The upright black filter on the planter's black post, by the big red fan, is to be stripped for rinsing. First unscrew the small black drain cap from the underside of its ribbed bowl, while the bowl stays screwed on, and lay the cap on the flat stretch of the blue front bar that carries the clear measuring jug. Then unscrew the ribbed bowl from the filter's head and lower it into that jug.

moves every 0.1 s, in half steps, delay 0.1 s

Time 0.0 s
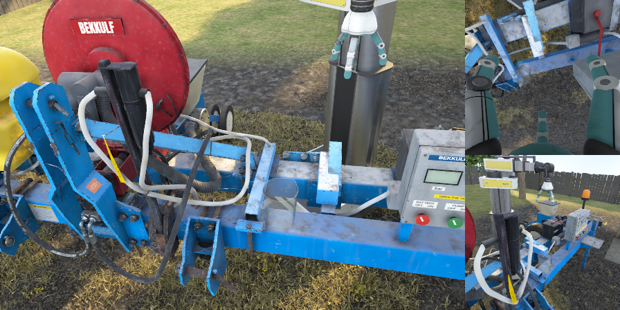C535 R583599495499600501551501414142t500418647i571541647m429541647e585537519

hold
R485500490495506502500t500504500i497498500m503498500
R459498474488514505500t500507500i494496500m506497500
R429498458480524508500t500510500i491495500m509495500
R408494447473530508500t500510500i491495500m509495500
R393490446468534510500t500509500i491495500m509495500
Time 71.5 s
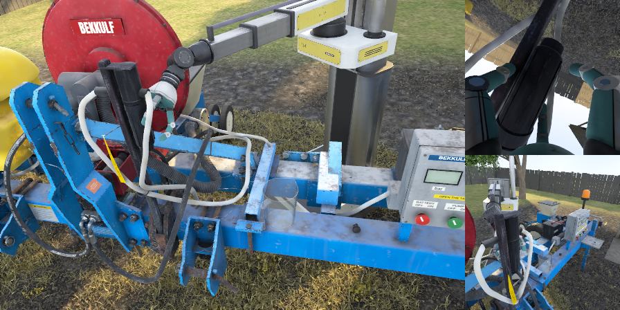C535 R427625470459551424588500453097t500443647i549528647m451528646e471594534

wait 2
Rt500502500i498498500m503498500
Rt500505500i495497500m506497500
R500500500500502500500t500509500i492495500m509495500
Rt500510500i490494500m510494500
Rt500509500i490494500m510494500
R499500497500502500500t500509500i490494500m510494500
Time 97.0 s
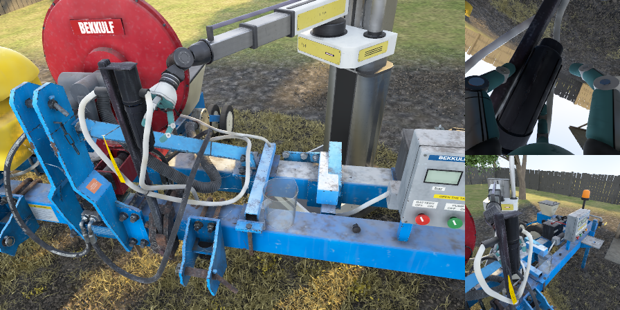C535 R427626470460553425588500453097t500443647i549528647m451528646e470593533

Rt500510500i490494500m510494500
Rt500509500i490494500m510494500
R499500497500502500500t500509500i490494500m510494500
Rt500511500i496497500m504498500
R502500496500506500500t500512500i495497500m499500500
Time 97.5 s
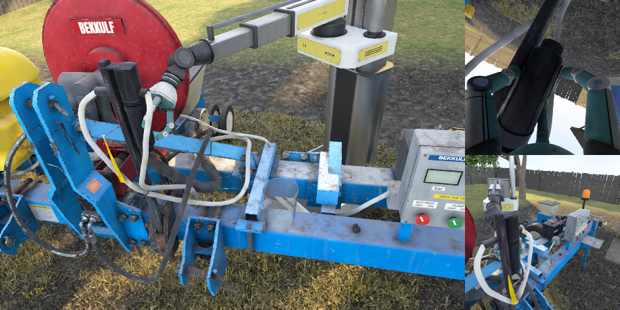C535 R427626470458553426587500451072t500452647i536521647m463522647e471593533

R501502494500516500500t500502499i497498499m503497499
R503502490500528500500t500505498i491495497m511492497
R506500489500538500500t500511497i485491495m519487495
R506500489500546500500t500515497i484491495m518489495
R506500489500550500500t500518496i485490495
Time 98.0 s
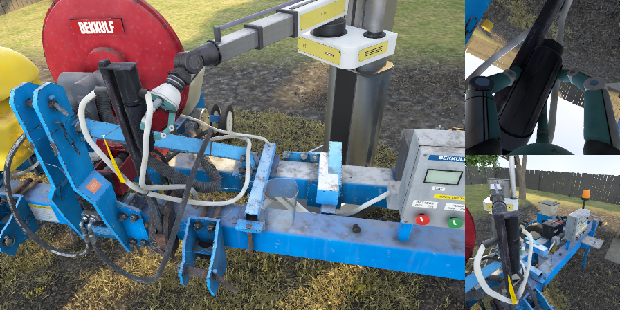C535 R427626469445553435576500435063t500454646i530518646m467519646e478593527

R504502488498552499500
R502502488498554499500t500517497i489489496
R502502488500558500500i490488496m514490496
R500502487500562500500
R499500486500564500500t500517497i492487496m514489496
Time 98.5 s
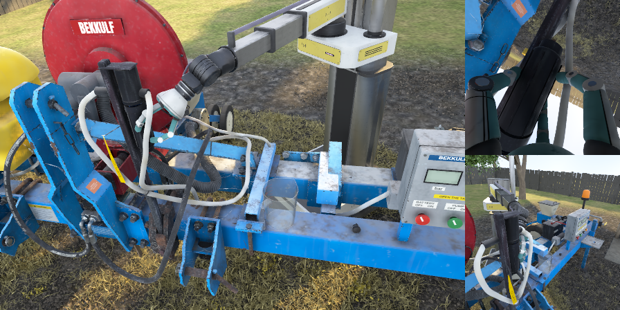C535 R426626468422553467539501408060t500454646i526518645m469519646e489593508

R498500487497560501500
R498500490497550501500i493486496
R499500493498534499500
R502500496500518500500i493485496m512489495
R504500497
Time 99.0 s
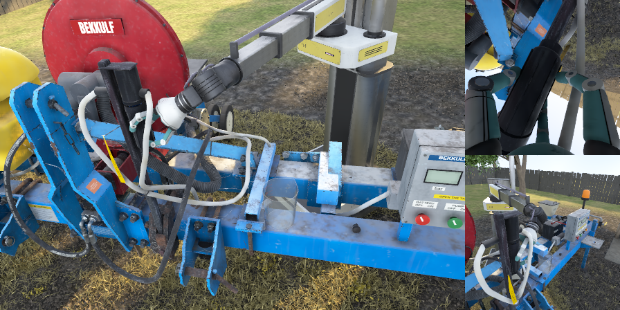C535 R425626466415553505495500400060t500454647i526518645m469519646e490593485

hold
Ri494484496
Rt500509499i496494498m506494498
R504500497500500500500t500501500i499500500m500500501
Rt500499500i501500500m499500500
Ri501501500
R504500497500498500500t500499500i502501500m500500499
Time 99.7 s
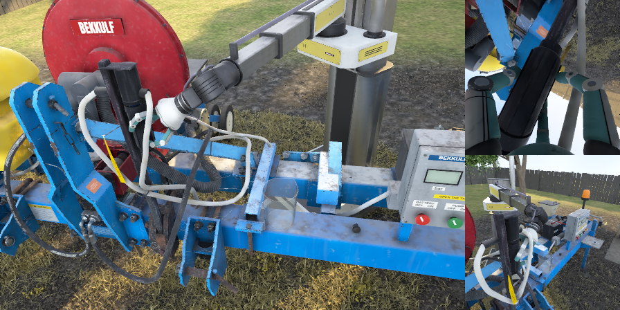C535 R425626466415553506493500400062t500453647i526518645m468520647e490593484

Rt500499500i502501500m500500499
R504498500500490500500t500495500i505503500m496502499
R504498502500476500500t500491500i512505501m489506500
R505498507500460500500t500489500i517508501m483509500
R505498512500448500500t500490500i517508501m485508500
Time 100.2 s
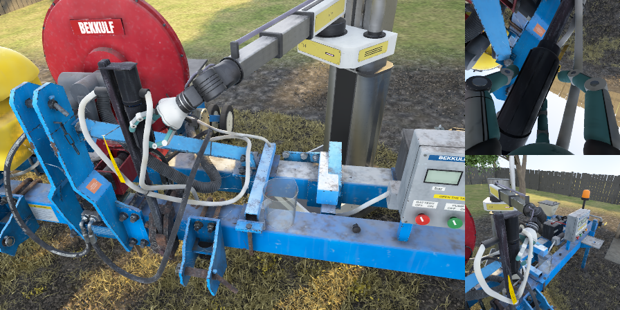C535 R426626466415553496505500400077t500445647i534522646m461523646e491593492

R504498514500440500500t500495500m492504500
R503498511499438502500t500499500
R501498512499440502500t500502500i503501500
R498498512499444502500t500503500
R498498512500448500500t500503500
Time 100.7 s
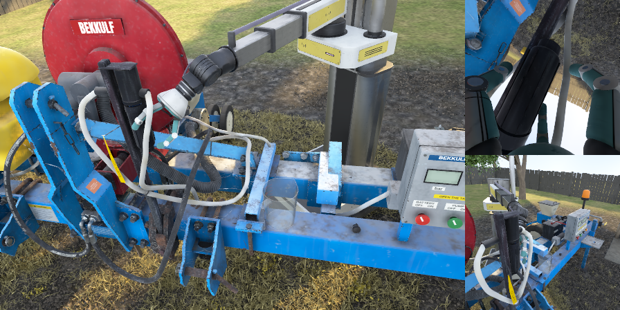C535 R427626468427553457550500414100t500439647i548529647m450529647e488593514

R497500510500450500500t500503500
R498500508500450500500
R496500507500454500500
R497498505499462502500
R499498502499476502500
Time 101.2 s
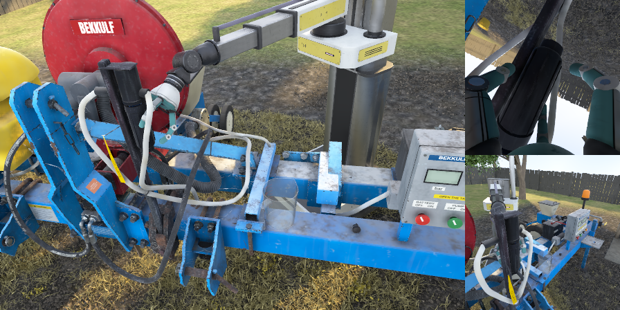C535 R427626470452553430583500444098t500443647i549528647m450529647e474593530

hold
hold
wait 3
Rt500503500i497498500m503498500
Rt500506500i494496500m506496500
Rt500509500i492495500m509495500
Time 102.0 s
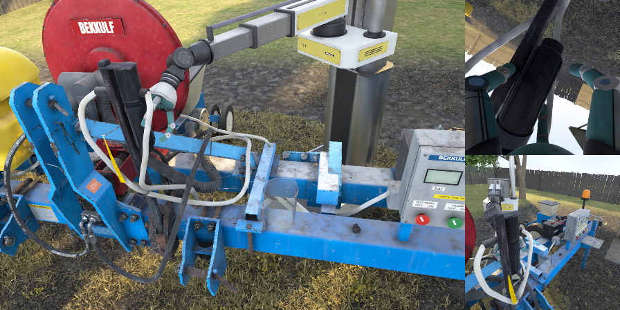C535 R427626470459553425588500453094t500444647i547527647m452527647e470593533

R500500500500502500500t500510500i490494500m510494500
R501500498t500509500i490494500m510494500
R502500496500502500500t500508500i490494500m510494500
R502500496500502500500t500510500i496497500m504498500
R500500496500506500500t500512500i495497500m501500500
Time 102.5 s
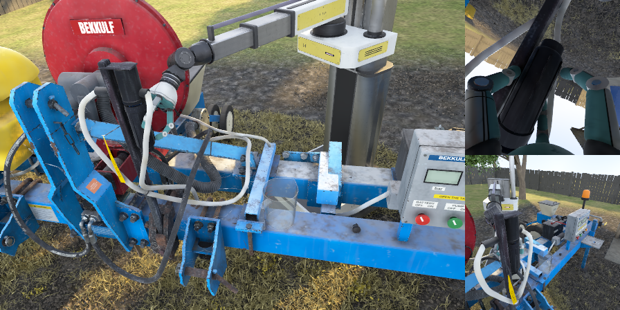C535 R427626470458553426587500450069t500453647i534519647m464521647e471593533

R501502494500516500500t500503499i496498499m504497499
R505502491501528498500t500507498i489494497m512492497
R506502489501538498500t500512497i483490494m520487494
R504502488500546500500t500515497i483490494
R504500488498550499500t500518496i484489494
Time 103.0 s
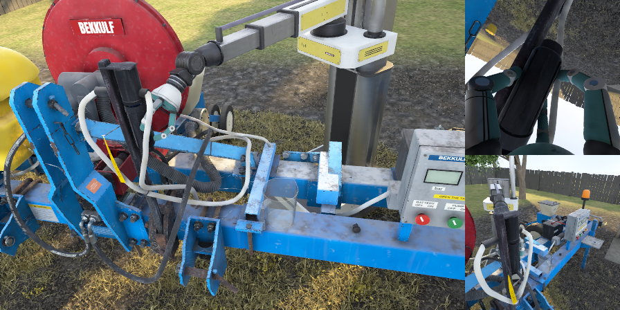C535 R427626469443553438574500432062t500454647i530518646m469519646e478593527

R502500488498552499500i486489495m515489495
R502500488498548499500t500518497
R501500489500542500500i488488496m514488495
R502500492499530502500
R501498494497516501500
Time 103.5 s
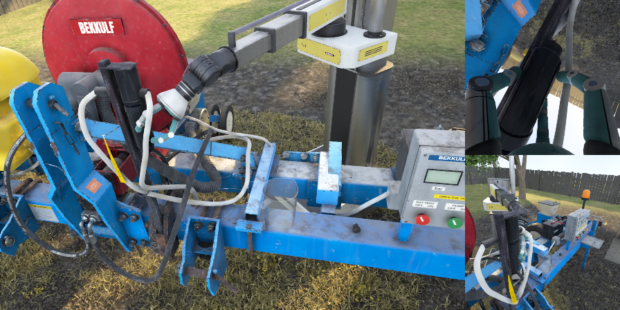C535 R427626468423553466541501409061t500454647i528518645m469518646e488593510

hold
R501500498i489487495
Rt500517497i488490496m513489495
Rt500508499i495494498m506494498
Rt500499500i501500500m501500500
R501498498497498501500m499500500
Ri501501500m499501500
R502498501500498500500t500501500i502502500
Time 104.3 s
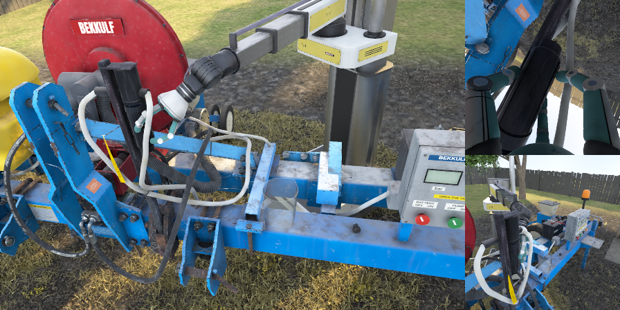C535 R427626467422553468538500407064t500451647i528517646m468519647e490593508

R500500500500496500500t500499500i502502500m499501500
R501500503500488500500t500496500i506503500m495503500
R500500504500474500500t500492500i512506501m489506500
R500498509500462500500t500488500i516508501m486508500
R499498511500456500500i515508501m487507500
